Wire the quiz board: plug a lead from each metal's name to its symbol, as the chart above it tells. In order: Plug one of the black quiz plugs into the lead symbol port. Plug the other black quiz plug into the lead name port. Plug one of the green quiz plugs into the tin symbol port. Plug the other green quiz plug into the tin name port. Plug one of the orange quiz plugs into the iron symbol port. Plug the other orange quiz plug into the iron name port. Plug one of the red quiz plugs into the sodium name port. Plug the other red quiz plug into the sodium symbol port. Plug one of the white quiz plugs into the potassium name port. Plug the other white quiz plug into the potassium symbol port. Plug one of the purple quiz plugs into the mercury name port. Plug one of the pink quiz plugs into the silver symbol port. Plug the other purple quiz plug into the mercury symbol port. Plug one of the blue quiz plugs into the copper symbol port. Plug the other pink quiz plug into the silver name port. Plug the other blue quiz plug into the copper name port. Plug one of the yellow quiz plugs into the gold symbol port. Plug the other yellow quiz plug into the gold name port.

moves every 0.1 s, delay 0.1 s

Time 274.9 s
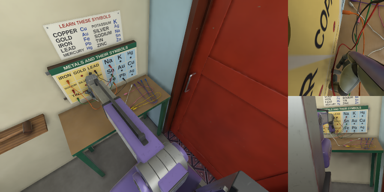C548 R387691423421561507561576525006t518529605i518566605m506535583r492530575l481531569e425637388

R507494501m500501503r499501503l501501502
R513491500m500501503
R517492492
R517495484
R512498485
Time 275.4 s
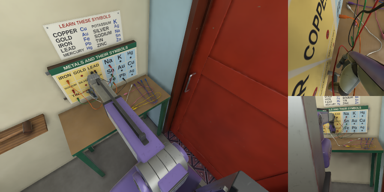C548 R393688420421561507561576525008t518528604i518567605m506536586r491531578l481532571e430635385

R506499492
hold
hold
hold
R506499494t499498500i499502500
R511499487t499497500i499503500
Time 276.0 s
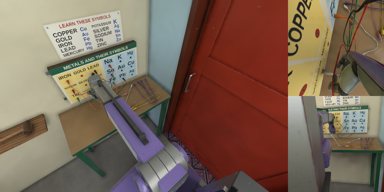C548 R394688418421561507561576525008t518528604i518567605m506536587r491531578l481532571e432635383

R520500479500500499500t500497500
R528500475500501498500
R539500473502502496500
R548501475505502493500
R554502482508502490500
